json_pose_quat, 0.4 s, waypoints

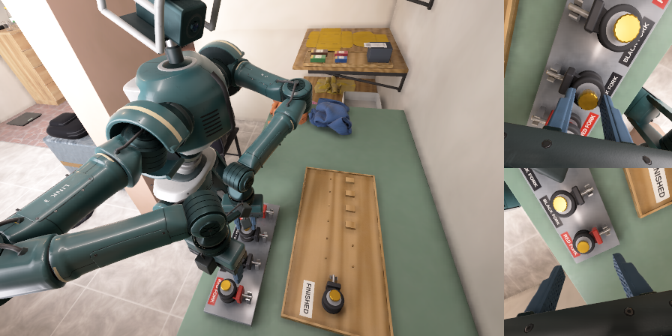R 255 -357 177, 0 0 -100, 98 -20 0, 66. L 239 -177 82, 0 0 -100, -97 -23 0, 35. Base. Camera 423 -552 703, -27 68 -68, 95 30 -7
{"right": {"position": [0.255, -0.357, 0.177], "rotation": [0.000, 0.774, 0.633, -0.001], "gripper": 0.066}, "left": {"position": [0.239, -0.177, 0.082], "rotation": [0.000, -0.785, 0.620, 0.002], "gripper": 0.035}, "base": [0.000, 0.000, 0.000]}

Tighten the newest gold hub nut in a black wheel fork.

{"left": {"position": [0.239, -0.178, 0.132], "rotation": [0.000, -0.784, 0.621, 0.002], "gripper": 0.066}}
